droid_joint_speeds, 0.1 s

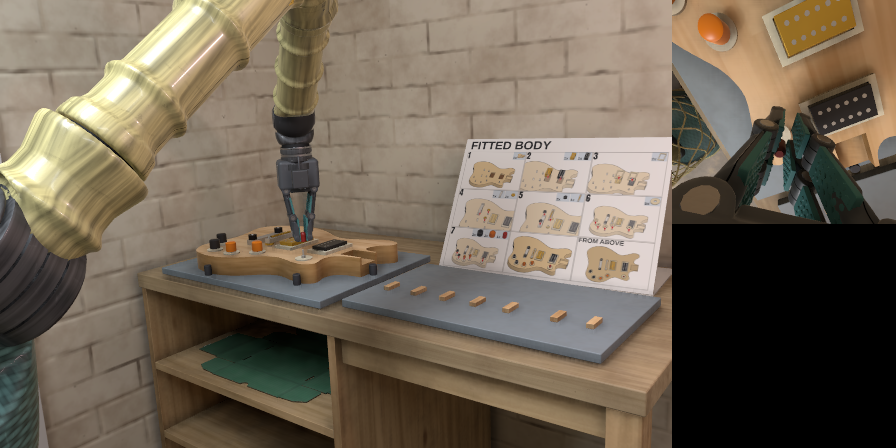R joints 135 17 34 94 -42 -58 1, 787 -91 993, 0 0 -100, 65 -76 0, 11. Torso joints 572. Camera -277 -815 1257, 84 51 -20, 50 -86 -6

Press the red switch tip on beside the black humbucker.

[0.02, 0.00, 0.00, 0.02, 0.01, 0.00, 0.01, 1.00, -0.006]
